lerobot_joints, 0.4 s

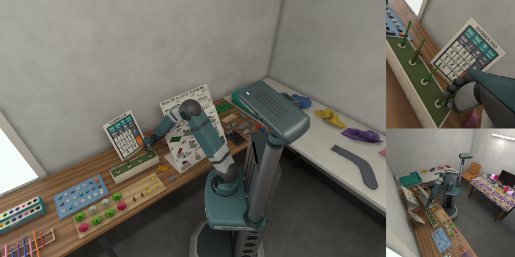R joints 35 30 114 -1 0, 522 -309 108, 0 0 -100, 82 -58 0, 2, tips 15 39 125, 24 57 125, 7 56 125. Torso joints 625. Base. Camera 151 690 1192, 6 -75 -66, -100 -6 -3
{"j1.pos": 35.3, "j2.pos": 30.4, "j3.pos": 113.7, "j4.pos": -0.9, "j5.pos": -0.2, "grip.pos": 2, "thumb_x.pos": 15.5, "thumb_y.pos": 39.4, "thumb_z.pos": 124.7, "index_x.pos": 24.2, "index_y.pos": 57.2, "index_z.pos": 125.4, "middle_x.pos": 6.6, "middle_y.pos": 56.0, "middle_z.pos": 124.9, "t1.pos": 624.7, "forward.pos": 0.0, "left.pos": 0.0, "turn_left.pos": 0.0}

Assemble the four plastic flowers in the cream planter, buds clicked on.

{"j1.pos": 35.3, "j2.pos": 30.9, "j3.pos": 113.6, "j4.pos": -1.4, "j5.pos": -0.2, "grip.pos": 0, "thumb_x.pos": 15.5, "thumb_y.pos": 44.4, "thumb_z.pos": 122.7, "index_x.pos": 23.2, "index_y.pos": 54.2, "index_z.pos": 124.4, "middle_x.pos": 6.6, "middle_y.pos": 54.0, "middle_z.pos": 123.9, "t1.pos": 624.7, "forward.pos": -0.1, "left.pos": 0.0, "turn_left.pos": 0.0}
